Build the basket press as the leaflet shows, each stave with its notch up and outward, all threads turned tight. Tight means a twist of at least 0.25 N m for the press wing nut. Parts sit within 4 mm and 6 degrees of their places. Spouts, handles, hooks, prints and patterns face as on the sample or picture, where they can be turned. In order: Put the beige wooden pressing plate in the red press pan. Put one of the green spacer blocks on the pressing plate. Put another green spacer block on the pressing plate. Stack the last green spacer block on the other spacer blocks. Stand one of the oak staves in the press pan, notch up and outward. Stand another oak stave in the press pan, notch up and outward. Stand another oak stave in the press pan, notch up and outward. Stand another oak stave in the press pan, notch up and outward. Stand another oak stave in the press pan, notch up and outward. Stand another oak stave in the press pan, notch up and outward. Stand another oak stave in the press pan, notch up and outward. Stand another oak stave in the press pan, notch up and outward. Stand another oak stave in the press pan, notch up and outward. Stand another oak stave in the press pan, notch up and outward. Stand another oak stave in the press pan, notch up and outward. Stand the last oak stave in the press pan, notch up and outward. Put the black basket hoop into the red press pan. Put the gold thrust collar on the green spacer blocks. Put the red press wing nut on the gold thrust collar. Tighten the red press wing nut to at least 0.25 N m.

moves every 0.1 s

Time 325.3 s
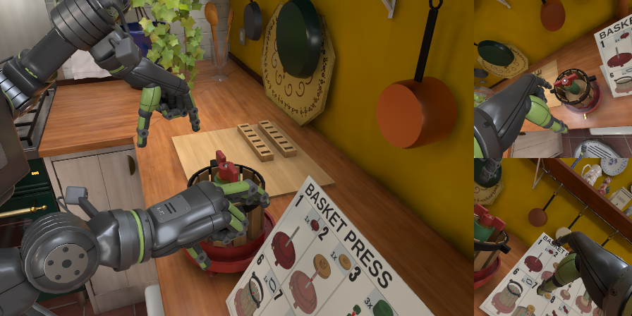C531 R496589347555576534565436540096t515488623i523602626m507606625r490540566l478539559e393577276 L468575394499600500419499441062t515506625i515401625m506456574r490460566l479461559e427529454

hold
hold
hold
hold
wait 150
done
